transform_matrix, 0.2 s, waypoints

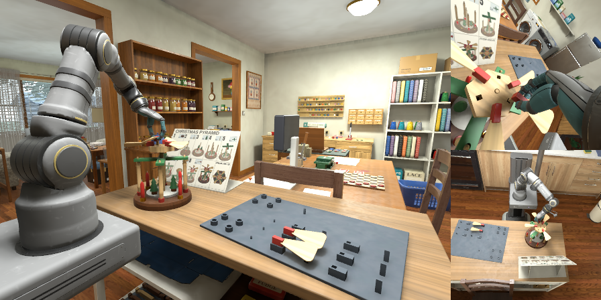R 452 151 1102, 0 1 -100, 39 -92 -1, 8, tips 13 28 105, 21 48 106, 6 49 105. Base. Camera -138 -523 1190, 84 53 -16, 53 -85 0
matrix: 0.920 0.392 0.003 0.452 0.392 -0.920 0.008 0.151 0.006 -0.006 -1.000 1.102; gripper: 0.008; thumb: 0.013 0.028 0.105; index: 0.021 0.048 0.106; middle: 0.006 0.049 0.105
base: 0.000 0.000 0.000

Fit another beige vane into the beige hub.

matrix: 0.920 0.393 0.003 0.452 0.393 -0.920 0.008 0.151 0.006 -0.006 -1.000 1.090; gripper: 0.000; thumb: 0.015 0.037 0.103; index: 0.020 0.042 0.104; middle: 0.005 0.046 0.104
